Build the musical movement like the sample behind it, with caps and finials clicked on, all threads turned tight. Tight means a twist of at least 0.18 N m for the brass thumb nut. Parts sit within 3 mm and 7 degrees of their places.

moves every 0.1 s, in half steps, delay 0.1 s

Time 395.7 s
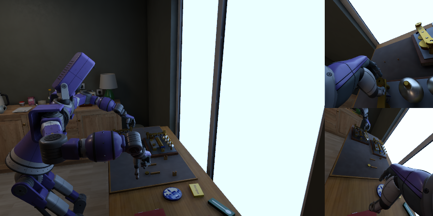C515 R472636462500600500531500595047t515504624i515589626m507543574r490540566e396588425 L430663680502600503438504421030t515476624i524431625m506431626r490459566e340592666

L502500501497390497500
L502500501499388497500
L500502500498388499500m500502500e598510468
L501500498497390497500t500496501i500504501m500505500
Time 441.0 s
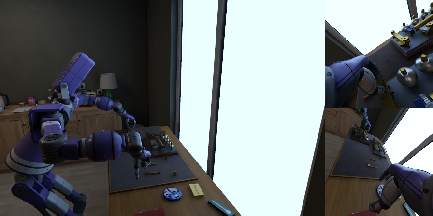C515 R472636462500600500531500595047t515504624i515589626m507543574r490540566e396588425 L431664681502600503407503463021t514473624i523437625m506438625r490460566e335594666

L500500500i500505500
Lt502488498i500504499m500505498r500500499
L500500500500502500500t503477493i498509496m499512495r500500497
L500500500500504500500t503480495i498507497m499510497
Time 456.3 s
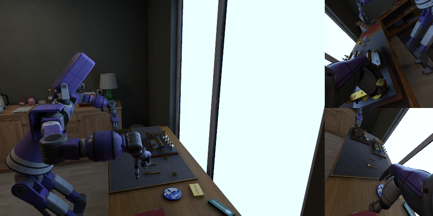C515 R472636462500600500531500595047t515504624i515589626m507543574r490540566e396588425 L396664668501600500454500589017t514473624i524440626m506442625r490460564e325591665

L500500500502550501500t502474491i497516494m500510495
L500500500502552501500t501472490m499511495r500500497
L500500500499550502500t499469488i497519492m499512494r500500497e542508500
L500500500499552502500t497467487i497520492m499512494
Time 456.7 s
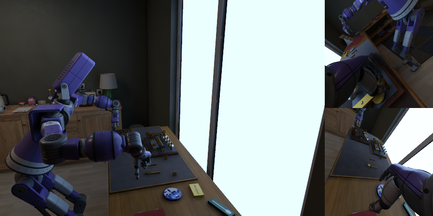C515 R473636462500600500531500595047t515504624i515589626m507543574r490540566e396588425 L396664668501600500489500599016t519472624i523439626m506443624r490459561e333595666

L499500502502552501500t495467486r500499497
L497500501500548500500t493468487i498522491m500510495
L500500500500530500500t491469487
Lt489469487r500499499
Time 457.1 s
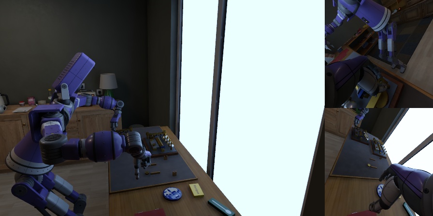C515 R473636462500600500531500595047t515504624i515589626m507543574r490540566e396588425 L396664668500600499526500597014t523470624i522438626m505445624r490459557e342596665

hold
Lt488469487i493519492r500499499
Lt495477492i494515494m500508496
Lt497492498i498505499m500503499
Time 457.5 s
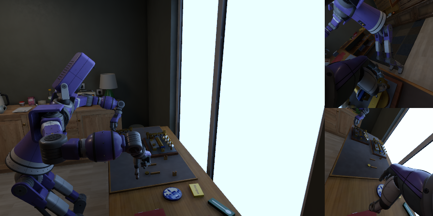C515 R472636462500600500531500595047t515504624i515589626m507543574r490540566e396588425 L396664668500600500530500595013t522470624i527440626m505444624r490458556e343597665

L498500499t506500500i501501500m500499500r500501501
Lt505501500i502500500
L497500501500498500500t504501499i501499499m500498500
L497500501500496500500t502501499i500499499m500497500
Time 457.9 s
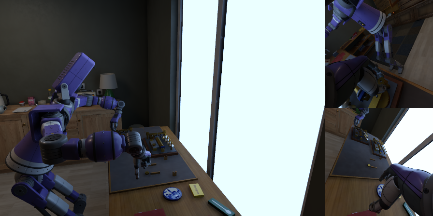C515 R473636462500600500531500595047t515504624i515589626m507543574r490540566e396588425 L396664667500600500530500595017t520473625i527437627m505443624r490458556e343596665

L497500501500494500500t500504499i499494499m500492500r500500501
L500500500500488500500t496507500i498492499m501488500r500501505
L500500500500476500500t495504501i497494500m501488501r500501505
L500500500500446500500t495500501m501494501r500501506
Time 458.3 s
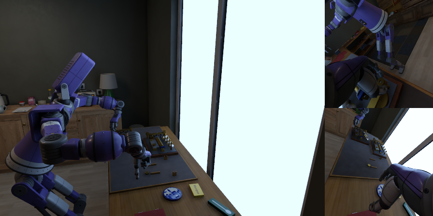C515 R472636462500600500531500595047t515504624i515589626m507543574r490540566e396588425 L396664668500600500525500597027t521476624i527433625m505435624r490459558e341596665

L500500500500414500500t496496500i498504500m501502501r500500506
L500500500500398500500t498493500i499506500r500500504
L500500500499404497500t499494500i499506500m500505500
L500498500499438497500i500505500m500505500
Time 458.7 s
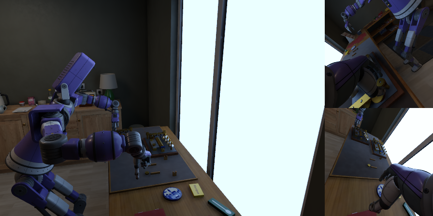C515 R472636462500600500531500595047t515504624i515589626m507543574r490540566e396588425 L396664668499600500470499595027t516475624i524433625m506432625r490460566e329593665

Lt500501500i500506500m500505500
Li500506500m500505500
Li500504500m500505500
Li500500499m500505500
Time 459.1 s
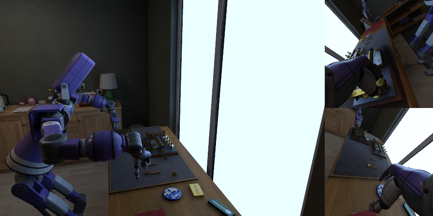C515 R472636462500600500531500595047t515504624i515589626m507543574r490540566e396588425 L396664668500600500445500584022t515475625i524439626m506438625r490460566e322590665

L500500500500502500500m500505500
L500500500500504500500t501496499i499503499m500501499
L500500500500506500500t502483496i498510498m500506497r500500499
L499500502500512500500t503473492i498514496m499510494r500500497
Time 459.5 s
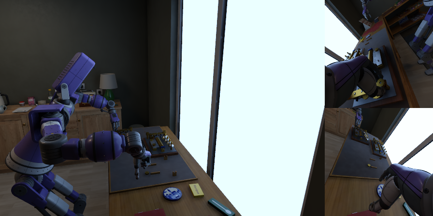C515 R472636462500600500531500595047t515504624i515589626m507543574r490540566e396588425 L396664667500600500447500585020t515476625i524439625m506441626r490460566e323590665

L500500500500520500500t502473491i498514495m499511494
L500500500500534500500i497515494m499512494r500500497
L500500500500546500500t502474491i496516494m500511495r500500497
L498500499502550501500t503471490i496518493m500511495
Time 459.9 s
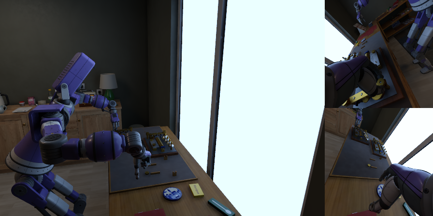C515 R472636462500600500531500595047t515504624i515589626m507543574r490540566e396588425 L396664668501600500461501592016t515472624i525440626m505443624r490459563e327592665

L498500499502550501500t502468488i496521492m500512495r500500497
L497500501500552500500t501465486i497523491m500512494r500499497e546508501
L497500501500552500500t499466485i497523490m500511494
L497502501502552501500t497466485r500499497
